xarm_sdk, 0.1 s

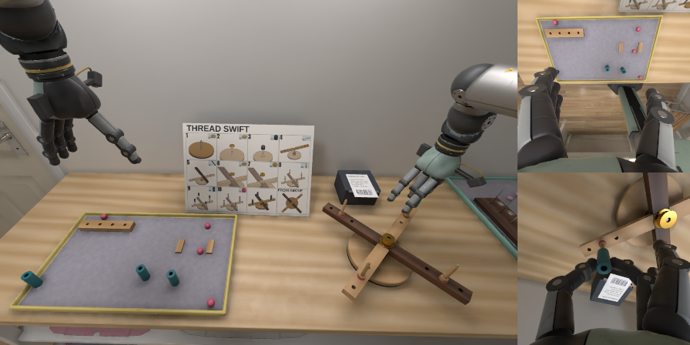R 635 -376 163, -2 3 -100, -51 86 3, 15, tips 0 -17 144, 23 77 145, 0 16 146, -23 78 145. L 470 367 355, 0 0 -100, 0 -100 0, 126, tips 0 76 145, 23 -74 147, 0 -74 147, -23 -74 147. Base. Camera 140 10 612, 77 9 -64, 11 -99 0
right.set_servo_cartesian([634.8, -375.9, 163.2, 178.0, -0.2, -149.5])
right.set_gripper_position(104)
right.move_thumb(0.0, -17.5, 144.3)
right.move_index(23.0, 77.4, 144.9)
right.move_middle(0.0, 15.6, 146.0)
right.move_ring(-23.0, 77.9, 145.3)
left.set_servo_cartesian([470.2, 366.6, 354.8, 180.0, 0.1, 0.0])
left.set_gripper_position(850)
left.move_thumb(0.0, 75.7, 144.9)
left.move_index(23.0, -74.1, 146.5)
left.move_middle(0.0, -74.1, 146.5)
left.move_ring(-23.0, -74.1, 146.5)
base.move(0.0, 0.0, 0.0)

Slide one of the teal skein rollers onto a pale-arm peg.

right.set_servo_cartesian([634.7, -376.0, 143.3, 178.0, -0.2, -149.5])
right.set_gripper_position(6)
right.move_thumb(0.0, -3.1, 138.5)
right.move_index(23.0, 77.5, 144.9)
right.move_middle(0.0, -4.9, 136.7)
right.move_ring(-23.0, 78.0, 144.5)
left.set_servo_cartesian([470.4, 366.5, 354.8, 180.0, 0.1, 0.0])
